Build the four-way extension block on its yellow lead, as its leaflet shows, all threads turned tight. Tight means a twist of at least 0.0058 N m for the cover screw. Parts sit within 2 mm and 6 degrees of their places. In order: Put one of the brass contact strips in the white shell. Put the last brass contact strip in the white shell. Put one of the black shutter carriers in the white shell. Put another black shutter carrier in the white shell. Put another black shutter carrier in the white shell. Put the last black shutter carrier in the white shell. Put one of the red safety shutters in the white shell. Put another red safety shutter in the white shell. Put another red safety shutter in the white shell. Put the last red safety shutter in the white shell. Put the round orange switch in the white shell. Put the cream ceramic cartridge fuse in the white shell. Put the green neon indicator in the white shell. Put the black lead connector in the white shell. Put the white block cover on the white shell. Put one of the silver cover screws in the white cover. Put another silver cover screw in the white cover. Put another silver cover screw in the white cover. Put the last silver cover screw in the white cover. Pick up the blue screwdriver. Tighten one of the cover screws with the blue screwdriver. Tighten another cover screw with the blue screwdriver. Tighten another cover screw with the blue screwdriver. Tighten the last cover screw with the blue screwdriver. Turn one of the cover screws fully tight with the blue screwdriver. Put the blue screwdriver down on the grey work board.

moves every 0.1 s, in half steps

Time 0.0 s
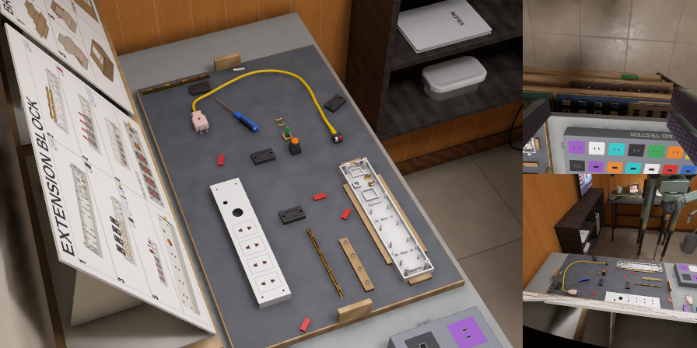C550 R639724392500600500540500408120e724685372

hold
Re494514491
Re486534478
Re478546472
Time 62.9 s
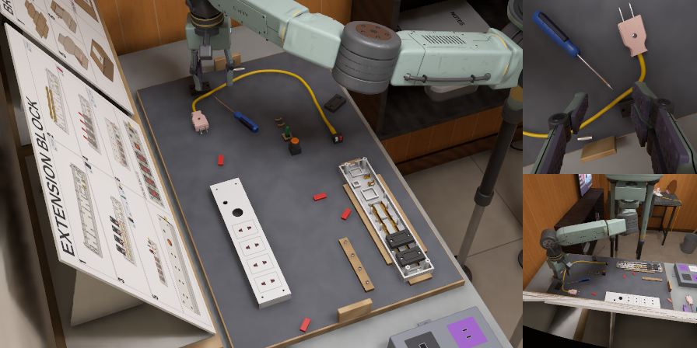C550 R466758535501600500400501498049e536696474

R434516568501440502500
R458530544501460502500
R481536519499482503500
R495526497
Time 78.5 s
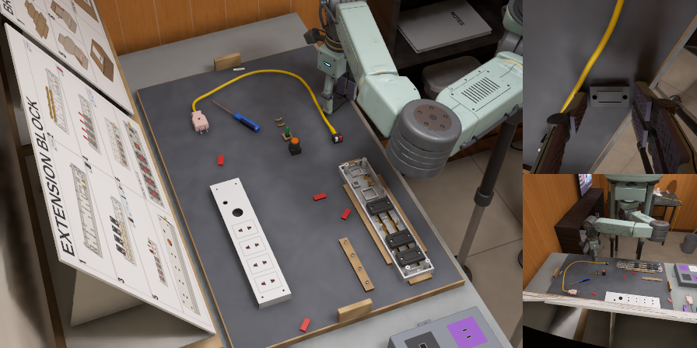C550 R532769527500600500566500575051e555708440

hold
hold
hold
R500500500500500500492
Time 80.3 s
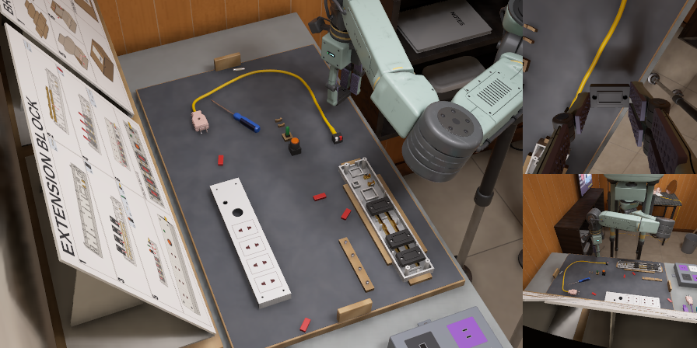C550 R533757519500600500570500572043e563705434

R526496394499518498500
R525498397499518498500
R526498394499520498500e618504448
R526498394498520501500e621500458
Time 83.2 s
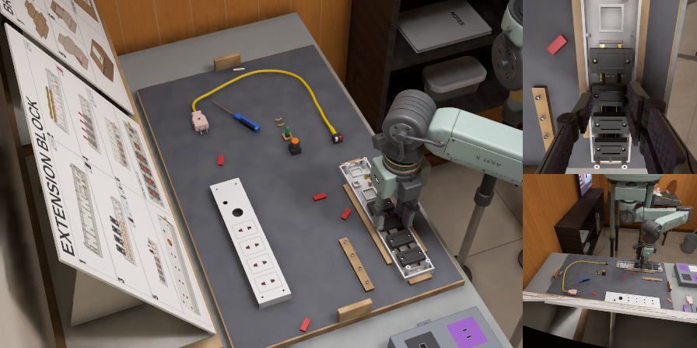C550 R550765447500600499594500534038e636713418

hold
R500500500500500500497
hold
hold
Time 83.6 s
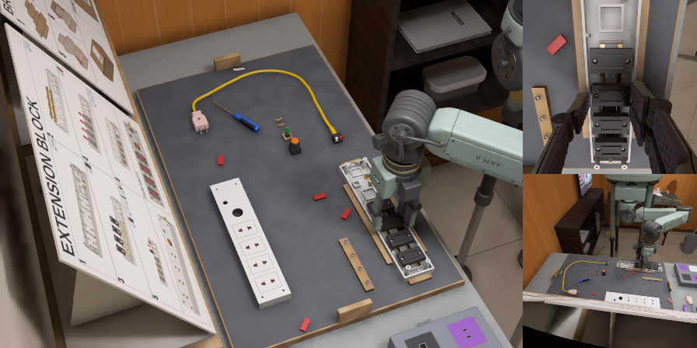C550 R550765447500600499594500534042e636713418

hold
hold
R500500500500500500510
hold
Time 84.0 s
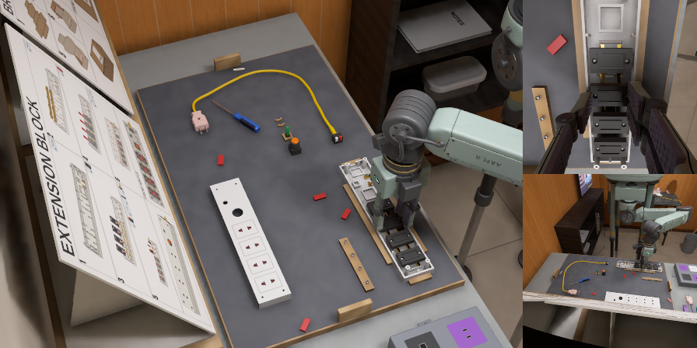C550 R550765447500600500594500534041e636713418

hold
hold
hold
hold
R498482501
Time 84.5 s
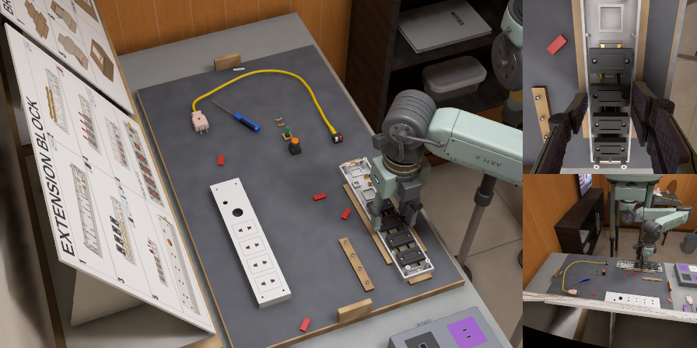C550 R550765447500600500594500534049e636713418

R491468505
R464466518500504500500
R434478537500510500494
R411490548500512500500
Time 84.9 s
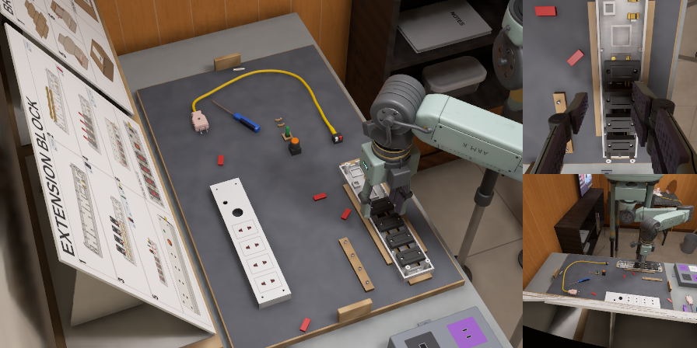C550 R543759450500600500595500531049e627709417

R404498553500512500488
R404500553500512500500
R404500553501514502500
R402502554501514502500
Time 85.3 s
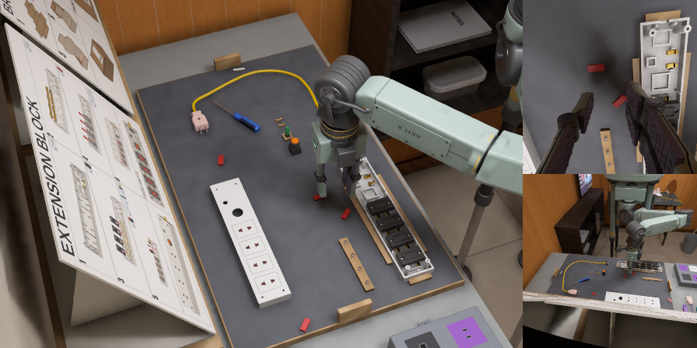C550 R523759462501600500597499522037e601706418

R401502552501512502493
R403502551499512503500
R402500554499512503500
R404502553501512502500
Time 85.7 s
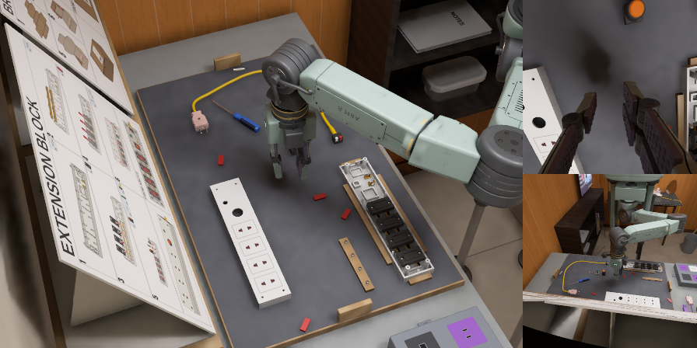C550 R503759473501600499599500514030e579705425

R402502554501514502494
R400502554501514502500
R405502550501512502500
R409510549501512502500
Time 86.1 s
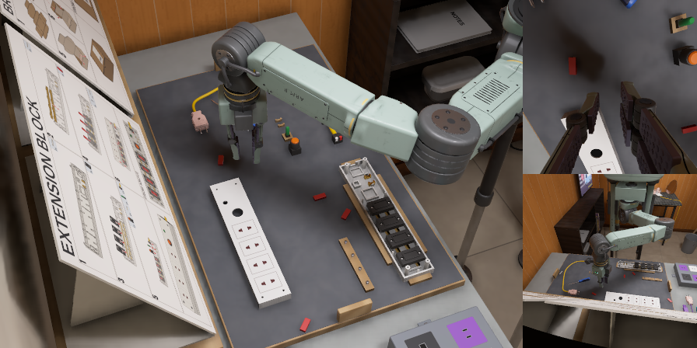C550 R483759484501600500600499504024e559706437

R423522540499510503500
R451532525499506503500
R480536509
R496526499
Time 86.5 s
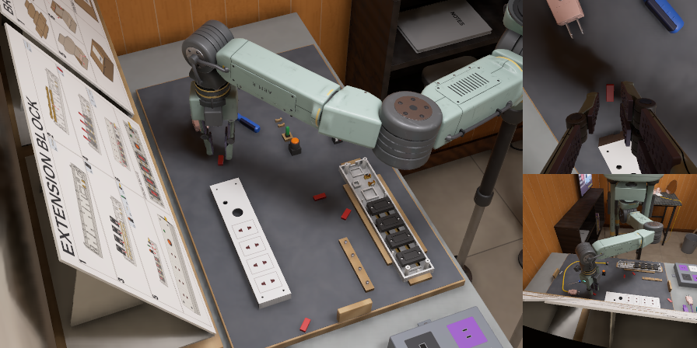C550 R472765490500600500600500500024e550709446

hold
hold
hold
R502508499
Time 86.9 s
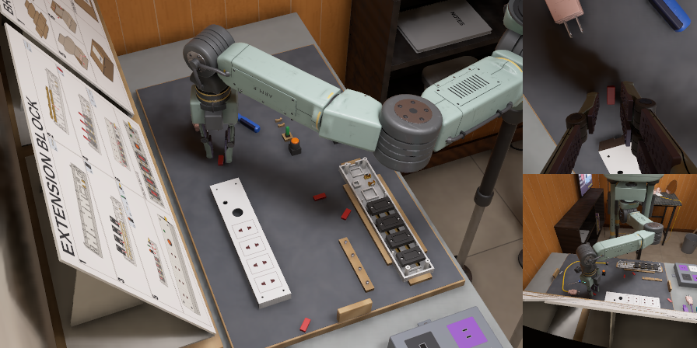C550 R471766490500600500600500500024e550710445

R501516497
R501522497500498500500
R501518497
R502512499
